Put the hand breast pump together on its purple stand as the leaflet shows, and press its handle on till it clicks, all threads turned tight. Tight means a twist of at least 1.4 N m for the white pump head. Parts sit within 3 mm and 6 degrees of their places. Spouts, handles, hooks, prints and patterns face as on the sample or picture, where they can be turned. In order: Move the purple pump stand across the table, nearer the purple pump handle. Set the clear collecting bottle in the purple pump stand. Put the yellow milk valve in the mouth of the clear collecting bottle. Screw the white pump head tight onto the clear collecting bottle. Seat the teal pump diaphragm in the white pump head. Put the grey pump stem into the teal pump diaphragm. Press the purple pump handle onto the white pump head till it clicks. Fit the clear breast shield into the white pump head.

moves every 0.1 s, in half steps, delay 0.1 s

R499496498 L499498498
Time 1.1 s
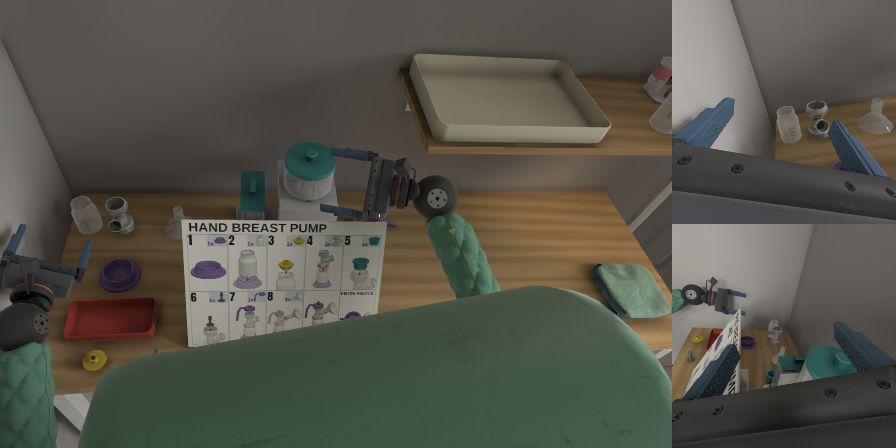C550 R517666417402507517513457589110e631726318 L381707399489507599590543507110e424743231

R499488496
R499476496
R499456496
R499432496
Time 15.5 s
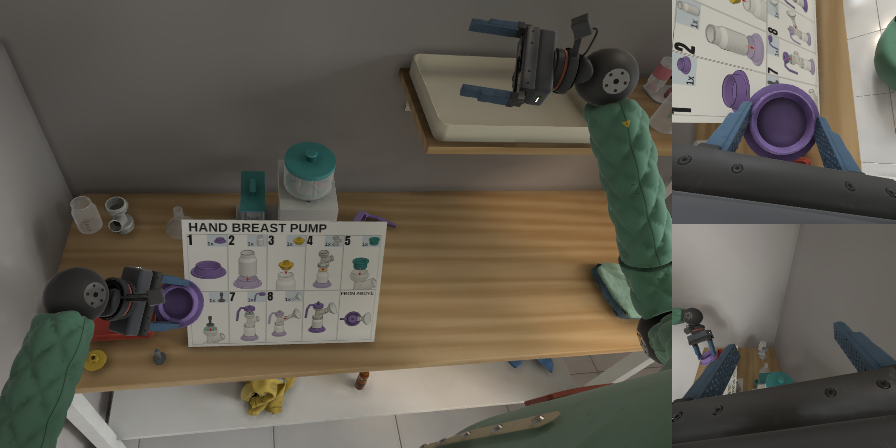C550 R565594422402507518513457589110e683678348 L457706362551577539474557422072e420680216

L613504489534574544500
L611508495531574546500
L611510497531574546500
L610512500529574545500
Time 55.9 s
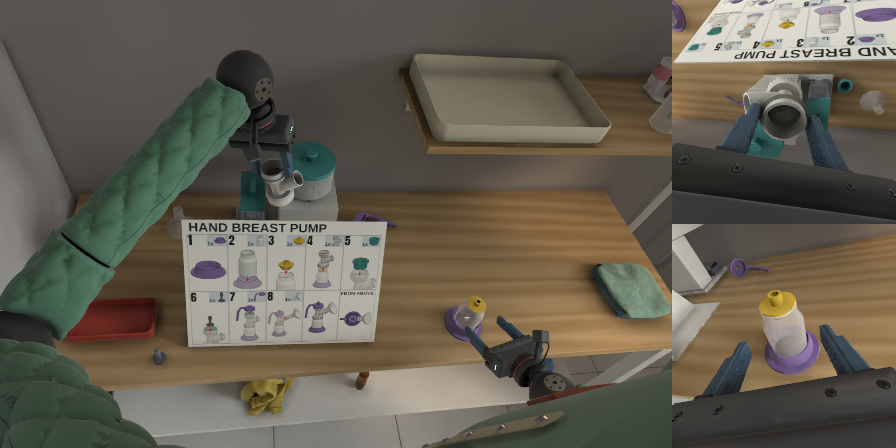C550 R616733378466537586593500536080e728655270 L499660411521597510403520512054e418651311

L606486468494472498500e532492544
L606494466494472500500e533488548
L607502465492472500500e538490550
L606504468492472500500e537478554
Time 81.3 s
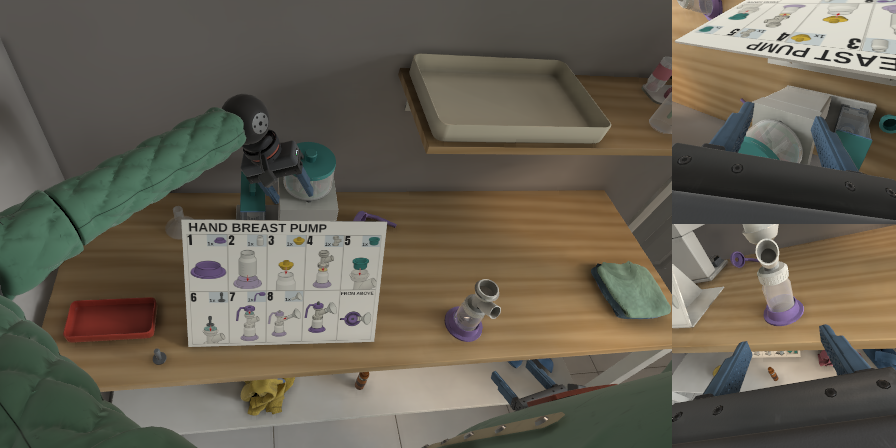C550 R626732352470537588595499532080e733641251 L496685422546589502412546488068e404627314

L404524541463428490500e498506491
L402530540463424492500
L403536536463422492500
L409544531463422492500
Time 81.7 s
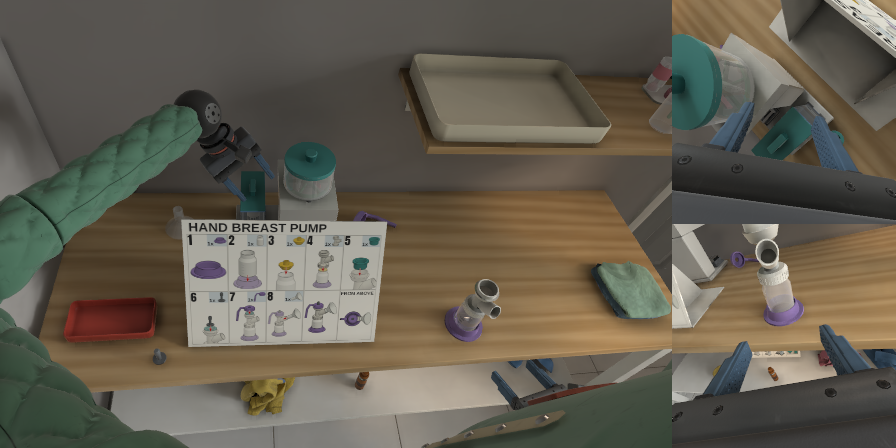C550 R626732352470537588595499532080e733641251 L477691431550586504437540433068e403629311

L414556527463420492500e505516497
L422566520465420493500e505518495
L431578508469422494500e506526487
L440586498471422492500e505534481
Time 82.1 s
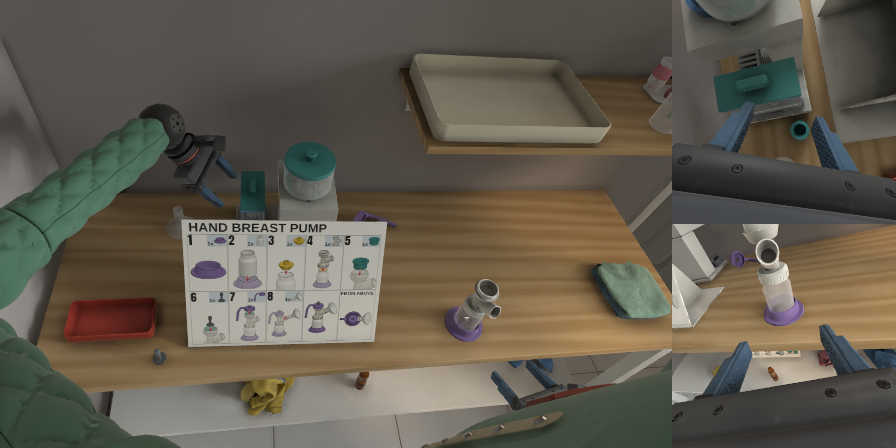C550 R626732352470537588595499532080e733641251 L460706435551585511488520403068e404633308

L455590490475428491500e507540475
L466594480480434490500e508544471
L479586478486444492500e508540471
L487574478491456494500e507534475
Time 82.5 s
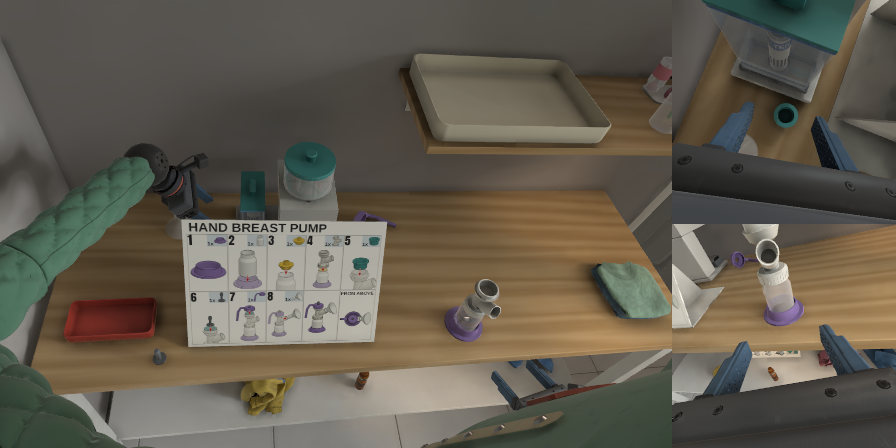C550 R626732352470537588595499532080e733641251 L452725433549584522535504407068e404641302

L493556481493468494500e507528483
L493536486497480497500
L498514493499490498500
hold
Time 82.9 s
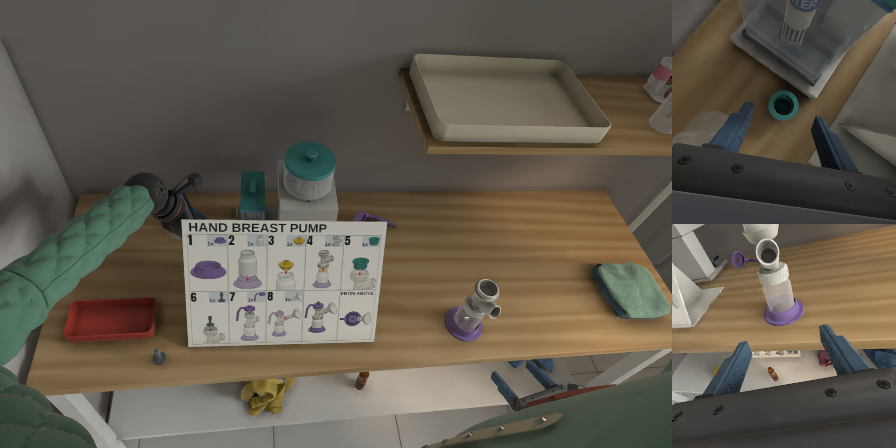C550 R626732352470537588595499532080e733641251 L451734430547584527551499414068e404645298

L501498498500500500500
hold
L501498498
L504504499
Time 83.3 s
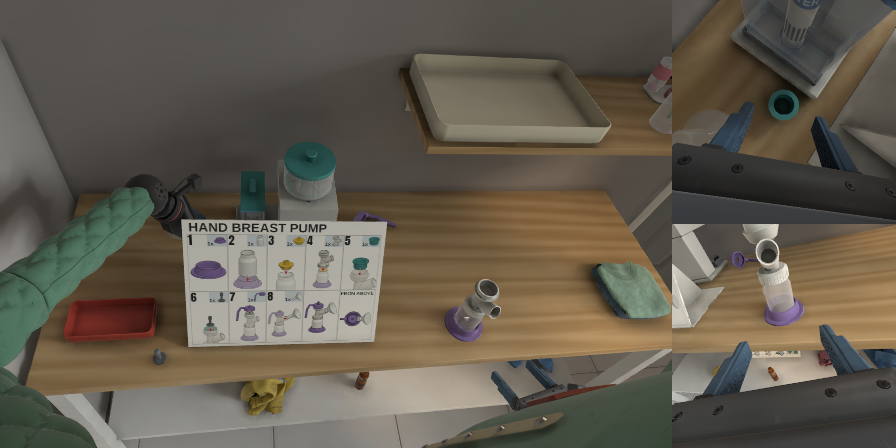C550 R626732352470537588595499532080e733641251 L451734430547584527551499414068e404645298

L510516503
L517532505502500501500
L523542508
L523542508501502502500
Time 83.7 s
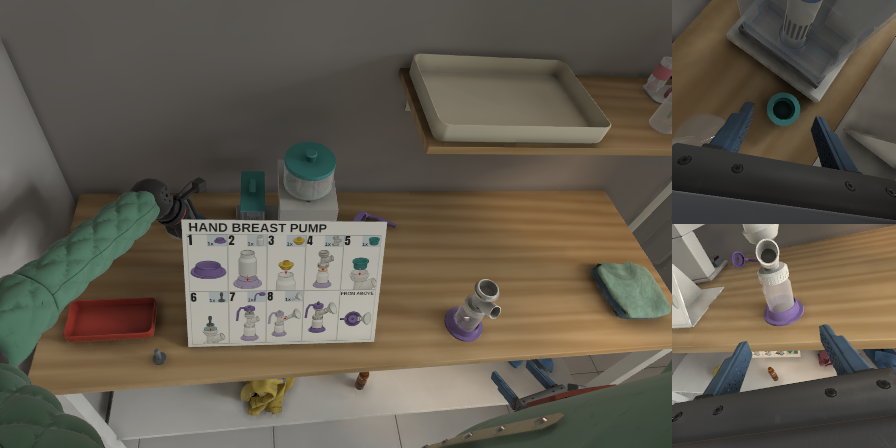C550 R626732352470537588595499532080e733641251 L455741431547584527551500414068e408649300

L516532509
L512520503
L508510500
hold
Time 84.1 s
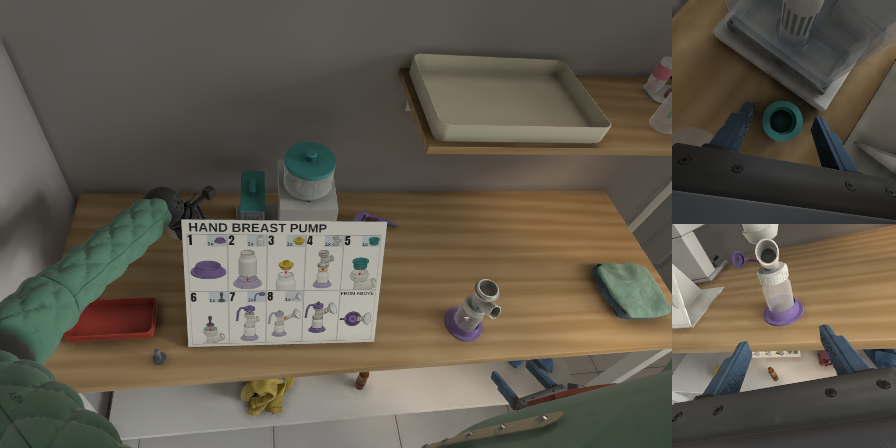C550 R626732352470537588595499532080e733641251 L457746433547584527550500413068e412651303

hold
L499498498500500500468
L499498498
hold
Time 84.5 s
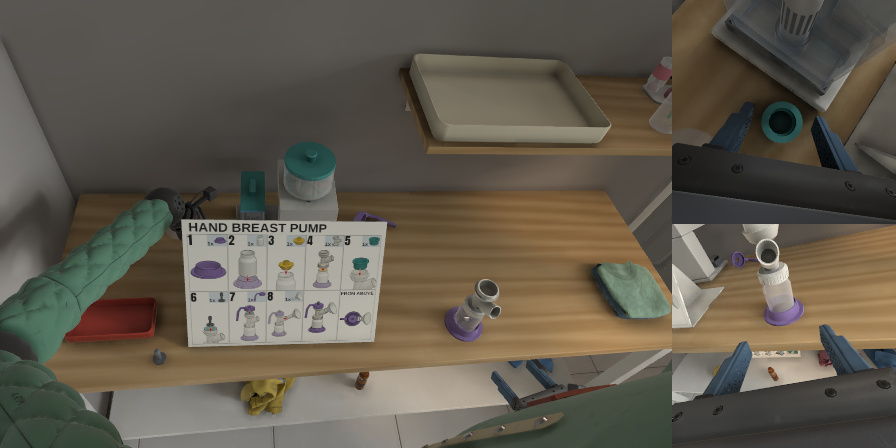C550 R626732352470537588595499532080e733641251 L458746433547584527550500413062e412651303

hold
hold
hold
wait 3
L499488498
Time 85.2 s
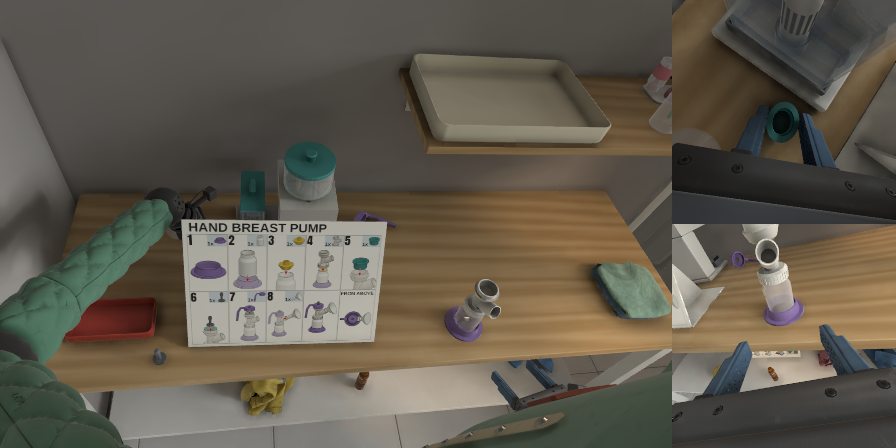C550 R626732352470537588595499532080e733641251 L458746433547584527550500413036e412651303

L499476498500502500500e496488507
L498454499502510501500e489478510
L498434501503520503500e488470513
L493414502503534503500e488462522
